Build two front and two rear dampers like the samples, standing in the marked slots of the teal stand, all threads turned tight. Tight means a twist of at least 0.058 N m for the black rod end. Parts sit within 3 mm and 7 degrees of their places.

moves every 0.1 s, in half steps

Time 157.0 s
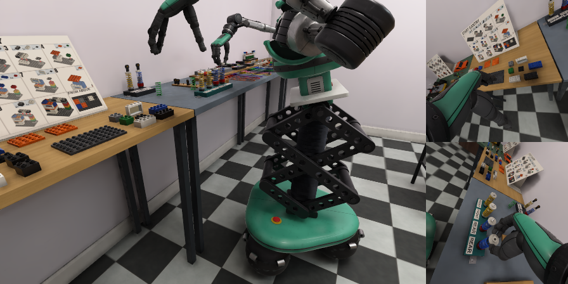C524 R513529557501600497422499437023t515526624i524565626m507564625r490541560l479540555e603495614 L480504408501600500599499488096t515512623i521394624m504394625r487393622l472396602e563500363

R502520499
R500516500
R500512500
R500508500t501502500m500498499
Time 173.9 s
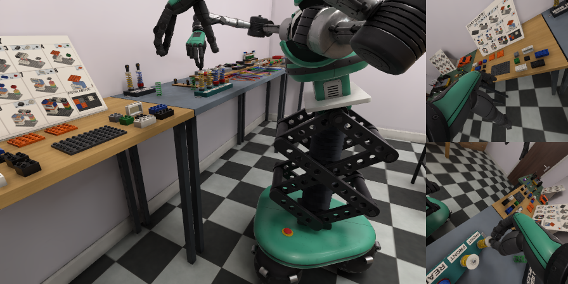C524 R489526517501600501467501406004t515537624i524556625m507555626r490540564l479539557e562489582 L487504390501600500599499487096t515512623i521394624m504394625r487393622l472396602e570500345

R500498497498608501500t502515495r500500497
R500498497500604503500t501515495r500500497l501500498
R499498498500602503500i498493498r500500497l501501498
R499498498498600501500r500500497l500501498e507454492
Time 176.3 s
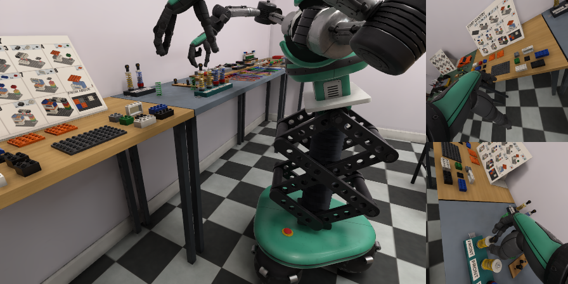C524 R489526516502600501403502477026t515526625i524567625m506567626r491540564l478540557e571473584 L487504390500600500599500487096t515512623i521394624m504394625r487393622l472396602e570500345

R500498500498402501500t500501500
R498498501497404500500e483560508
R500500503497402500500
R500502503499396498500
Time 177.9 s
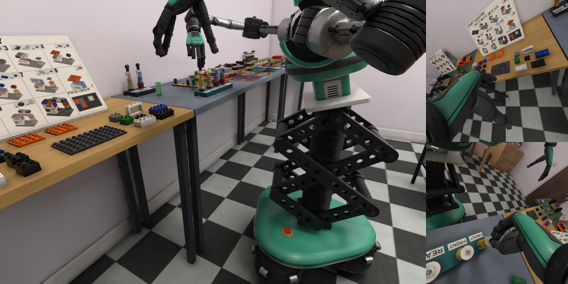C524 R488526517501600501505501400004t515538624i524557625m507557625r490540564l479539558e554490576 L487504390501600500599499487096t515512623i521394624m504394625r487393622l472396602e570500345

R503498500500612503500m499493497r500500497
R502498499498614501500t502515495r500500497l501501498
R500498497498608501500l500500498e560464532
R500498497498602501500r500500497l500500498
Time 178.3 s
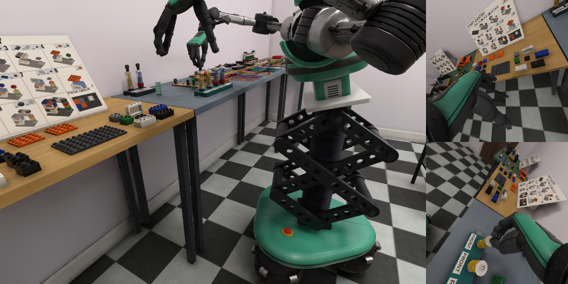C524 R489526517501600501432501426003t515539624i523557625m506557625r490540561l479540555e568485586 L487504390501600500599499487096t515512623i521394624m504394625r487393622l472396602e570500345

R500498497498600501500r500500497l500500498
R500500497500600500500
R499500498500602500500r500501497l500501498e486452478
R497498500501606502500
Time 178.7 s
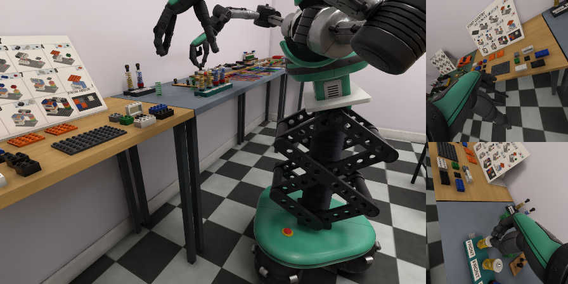C524 R489526516501600500401501490003t515539624i523557625m506557625r491541558l479540553e570476585 L487504390501600500599499487096t515512623i521394624m504394625r487393622l472396602e570500345

R497498500501610502500
R497498500500614500500r499501499l500501499e436458433
R497500500500616500500
R500498500502616499500t502513495e429474413
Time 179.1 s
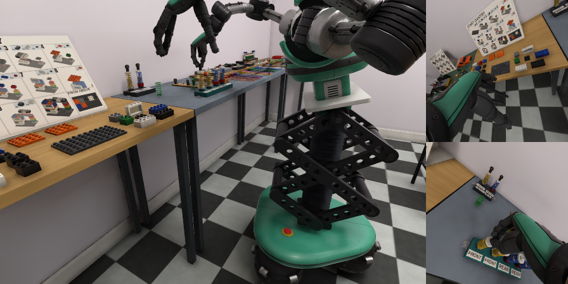C524 R488526516500600499424500565003t515539624i523557625m506557625r490542557l478541552e558468572 L487504390501600500599499487096t515512623i521394624m504394625r487393622l472396602e570500345

R500498500502616499500t501506498i500496499m500497499e433482408
R500500500502614499500t500499500i500501500m500501500r501500500l500499500e448468401
R502500499500586497500e466472423
R502498499500542497500t500499500i500502500m500502500
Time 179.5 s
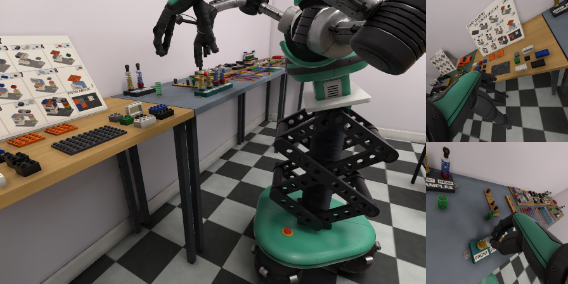C524 R488526516500600500483500598007t514537625i523558625m506559626r491542557l478541552e548463555 L487504390501600500599499487096t515512623i521394624m504394625r487393622l472396602e570500345

R503500500500482497500t500499500i500503500m500502500
R503500500500428500500t500497500i500504500m500503500
R503498500500396500500t501490500i500509500m500508500r499499504l500500503e552496571
R503498500500386500500i500506500m500506500l501499503
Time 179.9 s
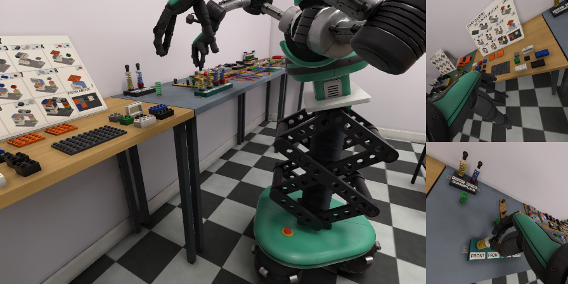C524 R488526517501600500436500576019t515531625i523565625m506564625r490541559l478540553e553462562 L487504390501600500599499487096t515512623i521394624m504394625r487393622l472396602e570500345

R502500499500384500500l501499506e565522586
R502498499500384500500r500500505
R503498500500386500500l500500504e564542574
R503498500497388500500r500500504l500500502
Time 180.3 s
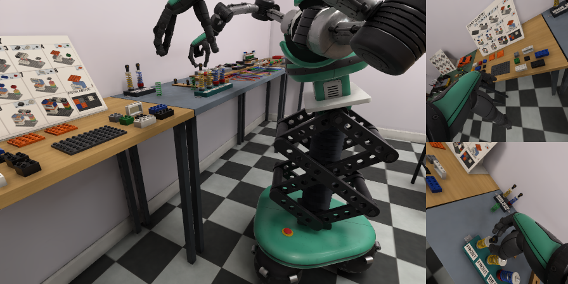C524 R489526516501600501400501504025t515527625i523567625m506566625r490541564l479539559e566468579 L487504390501600500599499487096t515512623i521394624m504394625r487393622l472396602e570500345

R503500500497392500500e543546547
R500500503497398500500
R498498501498402501500
R498500501497400500500e480566507
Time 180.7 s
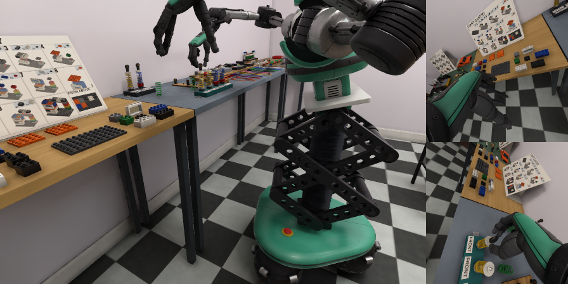C524 R489526516501600502423501436025t515527625i523567625m506566625r490541566l479539559e571478586 L487504390501600500599499487096t515512623i521394624m504394625r487393622l472396602e570500345

R500500503497396500500
R501502502499392498500
R500500500499386498500t500503500i500498500m500497500
R500500500499384498500t500506500i500496500m500495500
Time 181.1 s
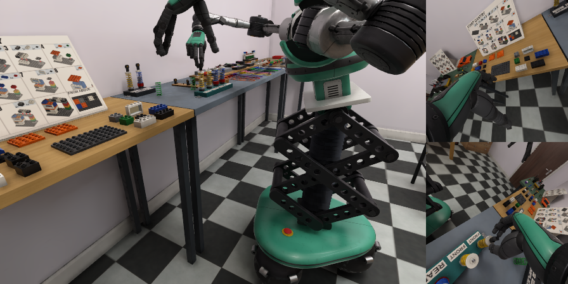C524 R489526517501600501491501400022t515528625i523566625m506565625r490541566l479539559e561489582 L487504390501600500599499487096t515512623i521394624m504394625r487393622l472396602e570500345

R500500500497390500500i500496500m500495500e421512432
R502500499499426498500t500506500i500495500m500495500
R502498499500468500500t500505500i500495500m500495500
Rt500505500i500495500m500495500
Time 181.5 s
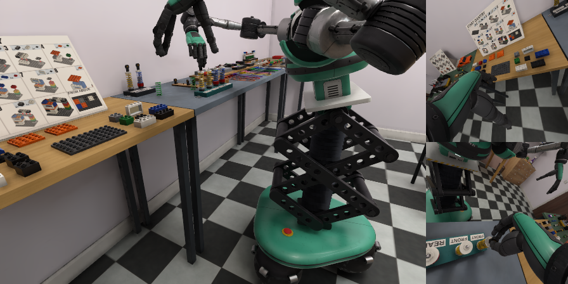C524 R489526516501600499535499406009t515535625i523560625m506558626r490541566l479539559e551491572 L487504390501600500599499487096t515512623i521394624m504394625r487393622l472396602e570500345

Rt500505500i500495500m500494500
Rt500505500i500495500m500494500
Rt500503499i500499500m500499499
Rt501509497i500497499m500497498r500500499
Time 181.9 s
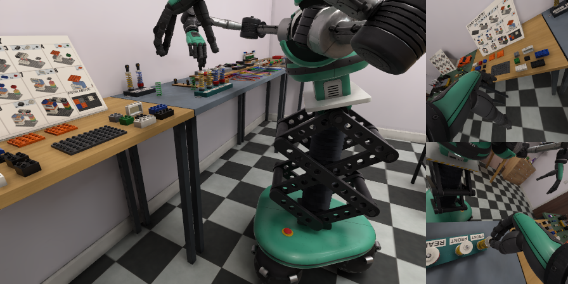C524 R489526516501600500534500406005t515536625i524557626m506556626r490541566l479539559e551490572 L487504390501600500599499487096t515512623i521394624m504394625r487393622l472396602e570500345

R498502501502518499500t501515494i499495497m500495496r500500497l501500497
R500500500502560499500t501516494i499493497m500493496
R501500502501598502500m499492496r500500497e567490562
R501500502501614502500t501514495r500500497l500500498
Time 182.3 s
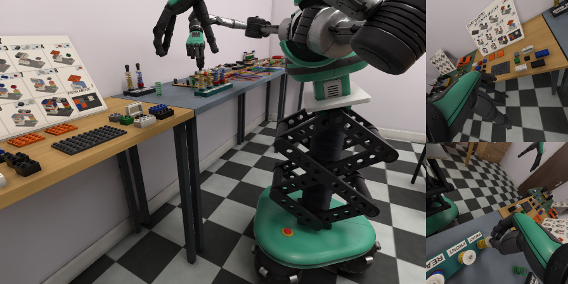C524 R488526517501600501487501401003t515538624i524557625m506556625r490540562l479539556e558490579 L487504390501600500599499487096t515512623i521394624m504394625r487393622l472396602e570500345

R502498499498614501500l500500498e572470548
R500500497498608501500r500500497l500501498
R500500497500602503500
R499498498500600503500m500493497r500501497l500501498
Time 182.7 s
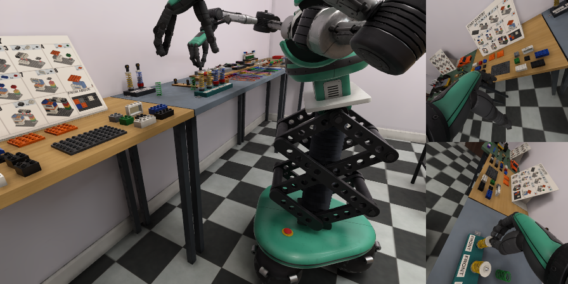C524 R489526516501600501422501438003t515538624i524557625m506556625r490540559l479540554e570483586 L487504390501600500599499487096t515512623i521394624m504394625r487393622l472396602e570500345

R499500498498600501500e507454492
R499500498500604500500
R500500500500608500500r500501498l500501498
R499500498500612500500e450458450
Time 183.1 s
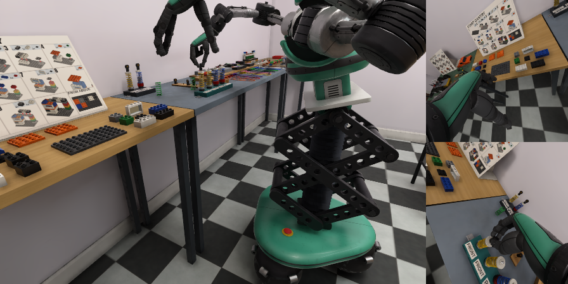C524 R489526516501600500400501508003t515538624i524557625m506556625r490542557l478541552e568474583 L487504390501600500599499487096t515512623i521394624m504394625r487393622l472396602e570500345

R497500500500614500500
R497500500502616499500t502514495r499502499e431462422
R498498501502616499500t502513495r499501500
R500500500502616499500t501506498i499497499m500497499e436476408
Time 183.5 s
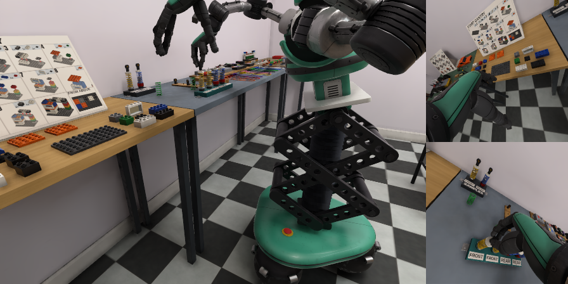C524 R488526517500600499439501579003t515538624i524557625m506556625r490543556l478542551e555467568 L487504390501600500599499487096t515512623i521394624m504394625r487393622l472396602e570500345

R502502499502616499500t499500500i500501500m500500499r501499500e448468401
R502498499502588499500t500499500m500501500e466472423
R502498499502542499500t500499500i500502500m500502500
R500498500500482497500t500498500i500502500m500502500
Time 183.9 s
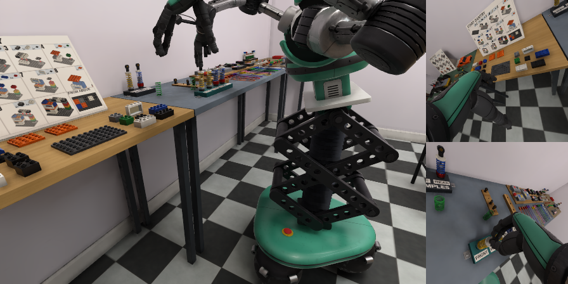C524 R488526517500600501482499598008t515536625i524558625m506558626r491542556l478542551e547462554 L487504390501600500599499487096t515512623i521394624m504394625r487393622l472396602e570500345

R500500500499428498500t500497500i500504500m500503500e532494546
R503498500500396500500t500491500i500509500m500509500r500499504l500500503
R504500499500386500500i500507500r499499504l500499503e561506584
R502498499500386500500m500505500r499499507l501498506
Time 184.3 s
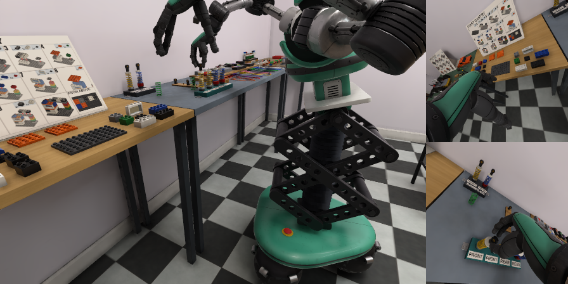C524 R488526516501600501421500562023t515528625i524566625m506566625r490541559l478541553e556462567 L487504390501600500599500487096t515512623i521394624m504394625r487393622l472396602e570500345

R502500499500386500500l500499503
R503502500499386498500r500500504l500500503e564542574
R503500500497388500500r500500502l500500502
R501498502497394500500r500500502
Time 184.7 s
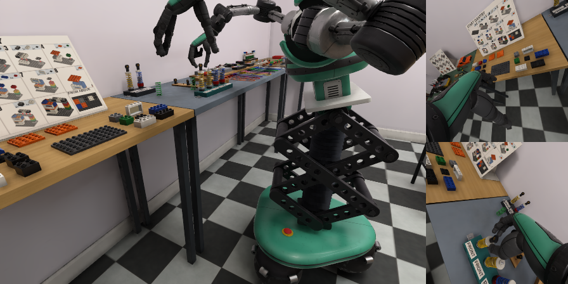C524 R489527516501600501401502486025t515527625i524567625m506567626r490541564l478540558e569470581 L487504390501600500599499487096t515512623i521394624m504394625r487393622l472396602e570500345

R501496502498400501500
R500498500498402501500r500500501l500500501
R500500500497400500500e480568507
R498500501496398498500e462582496
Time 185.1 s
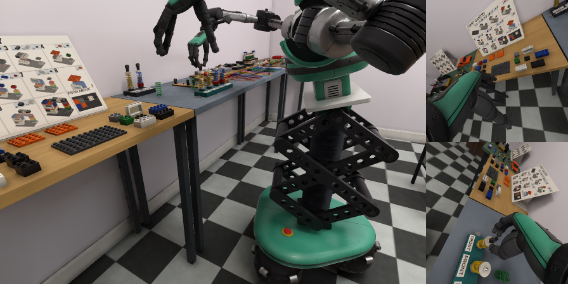C524 R489526516501600501435501424025t515527625i524567625m506567626r490541566l478540559e570481586 L487504390500600500599500487096t515512623i521394624m504394625r487393622l472396602e570500345

R500502503499392498500l501499501
R500502503499388498500t500503500i500498500m500497500
R500498500497386500500t500506500i500496500m500494500
R502498499497390500500i500496500e425510434
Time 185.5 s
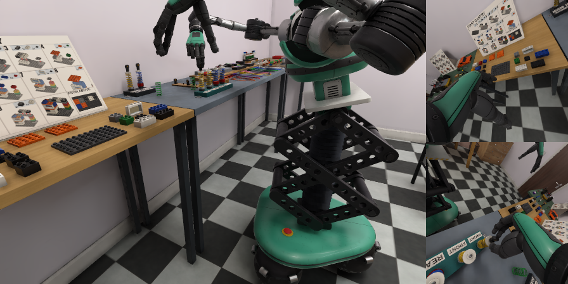C524 R489526517501600500509500400018t515531625i524564625m506563626r490540566l479539560e557492579 L487504390501600500599499487096t515512623i521394624m504394625r487393622l472396602e570500345

R502500499500426500500t500505500i500495500m500494500
R500498500502470499500t500505500i500495500m500494500
R501500502502494499500t500505500i500495500m500494500
Rt500505500i499495500m500494500
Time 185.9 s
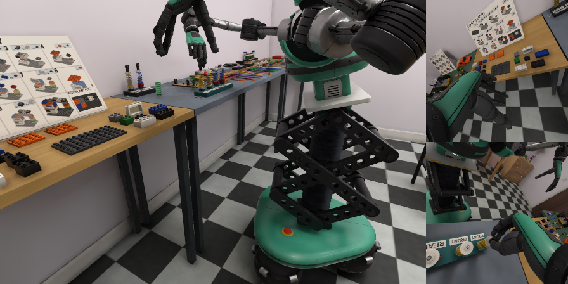C524 R489526517501600500532500405007t515536625i524558625m507556626r490540566l479539560e551492573 L487504390501600500599499487096t515512623i521394624m504394625r487393622l472396602e570500345

Rt500505500i499495500
Rt500500499i500495500m500499499
R500500500501522502500t501507498i500498499m499496498
R500502500501564502500t501513495i499496498m499494497r500500497l500500498
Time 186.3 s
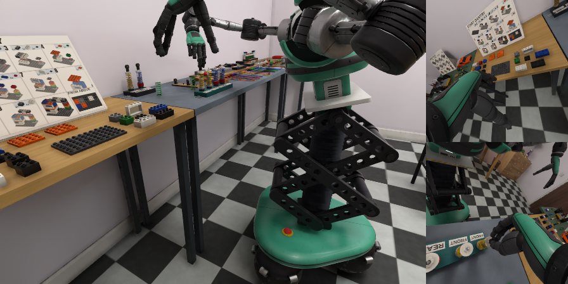C524 R488526516501600501521501402005t515536625i524556626m506555626r490540566l479539560e552492574 L487504390501600500599499487096t515512623i521394624m504394625r487393622l472396602e570500345

R500500500500598500500t502517494m499492496l501500497e569490561
R501500502500612500500i498495498r500500497
R502500499500614500500t501516495i498494498m500491496r500500497l501501497
R500500497498610501500e557464532
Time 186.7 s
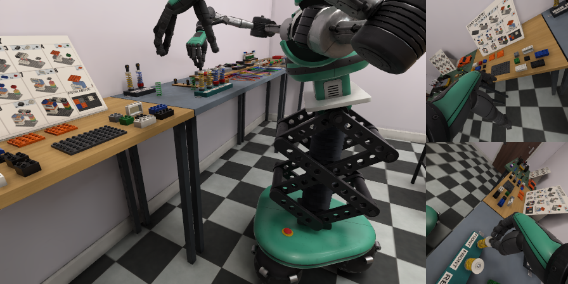C524 R489526516502600501445502416003t515538624i523556625m506555626r490540562l479540556e565489585 L487504390501600500599499487096t515512623i521394624m504394625r487393622l472396602e570500345

R500500497500606503500r500500497l500500498
R502500499501602502500r500500497l500500498
R500500500500600500500
R499500498500604500500r500501497l500501498
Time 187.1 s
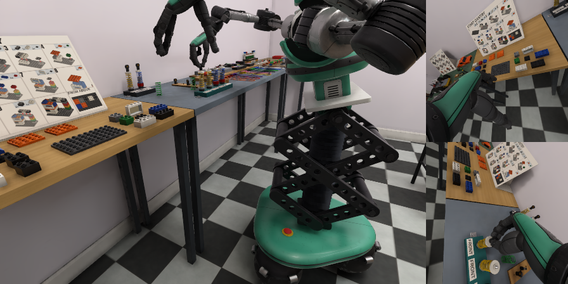C524 R489526516502600500403501475003t515538625i523556625m507555626r490540559l479540553e570481586 L487504390501600500599499487096t515512623i521394624m504394625r487393622l472396602e570500345

R499500498501612502500e459454459
R499500498501616502500
R497500500503616500500r500501499l500501499
R497500500502614499500e428470422
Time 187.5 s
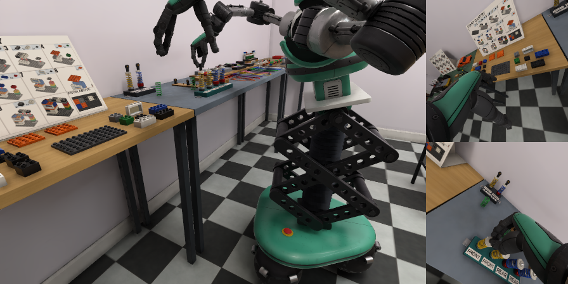C524 R488526516501600499416501554003t515538625i523557625m507555626r490542557l478541552e560473576 L487504390501600500599499487096t515512623i521394624m504394625r487393622l472396602e570500345

R497500500502614499500t501512496i500495498m499492496e432472414
R500500500502614499500t500505499i500498500m500497499e446452403
R502500499503610498500t500499500i500501500m500501500r500499500l500499501e460440395
R500498500503574498500t500499500m500502500e482446420
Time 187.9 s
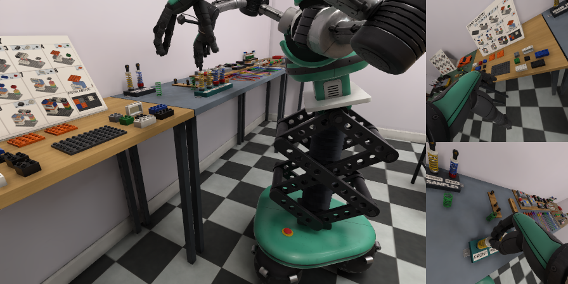C524 R488526516501600500478500598006t515536625i523557626m507556626r490541557l478541552e548464557 L487504390500600500599500487096t515512623i521394624m504394625r487393622l472396602e570500345

R500498500502526499500t500499500i499502500m500502500e501464462
R501498502500466500500t500498500i500503500m500502500e523474510
R503500500500416500500t500495500i500506500m500506500r500500501
R503498500500392500500t500491499i500510500m500510499r500499502l500500503
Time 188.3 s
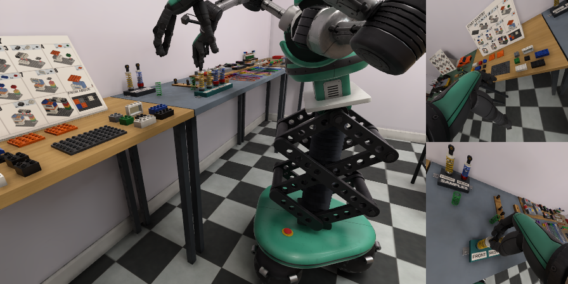C524 R488527517501600500456500590011t515534625i523560626m507559626r490541557l478540552e552458557 L487504390501600500599499487096t515512623i521394624m504394625r487393622l472396602e570500345

R503498500500386500500i500507500m499508499r500501505
R502498499500386500500r500500504
R502500499498386501500i501500500l500500502e566536583
R503500500498388501500r499500502
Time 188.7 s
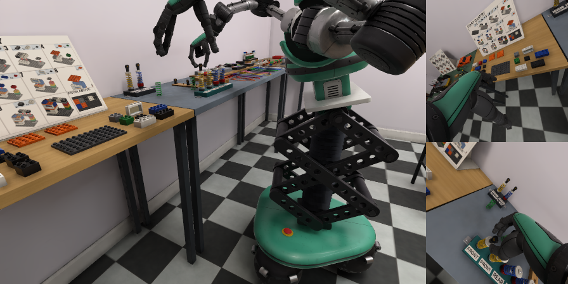C524 R488527516501600501402501520026t515526624i524567626m506567625r491541562l478540556e565464575 L487504390501600500599499487096t515512623i521394624m504394625r487393622l472396602e570500345

R501498502498390501500l500500502
R501498502500396500500r500500502
R500498503498402501500m500499500r500500502l501500502e516548528
R498500501497402500500t500501500r500500502
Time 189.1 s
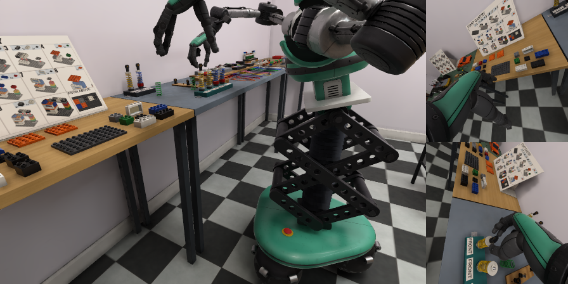C524 R489526516501600501414501448026t515526624i524567626m506567625r490541564l478540558e572474585 L487504390501600500599500487096t515512623i521394624m504394625r487393622l472396602e570500345

R498500501499400498500r500500502e477578510
R500500503499396498500l500499501
R501502504499392498500
R500500500497388500500t500503500i500495500m500496500
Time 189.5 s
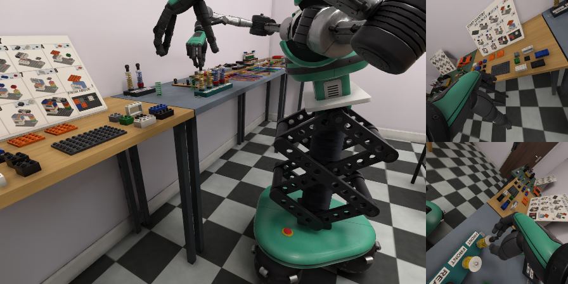C524 R489526517500600501473501404024t515527624i524567626m506566625r490541566l478539559e564487584 L487504390501600500599499487096t515512623i521394624m504394625r487393622l472396602e570500345

R502500499499386498500t500504500i500494500m500495500
R500500500499398498500i500494500m500495500e430508438
R500498500499440498500t500503500i500494500m500495500l501500500
R500498500500478500500t500503500i500494500m500495500
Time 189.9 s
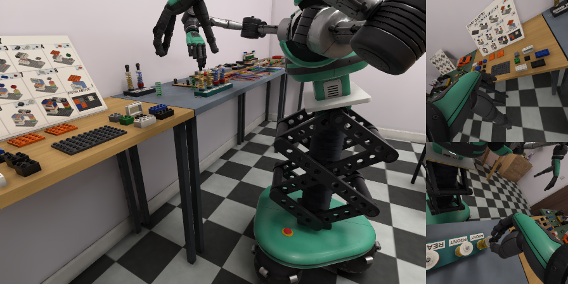C524 R488526517501600500530499405013t515531624i524559626m506560625r490541566l479539559e552490574 L487504390501600500599499487096t515512623i521394624m504394625r487393622l472396602e570500345

Rt500503500i500494500m500495500
Rt500504501i500493500m500495500
Rt500504500m500495500
R500500500502502499500t500499500i499499499m500495500
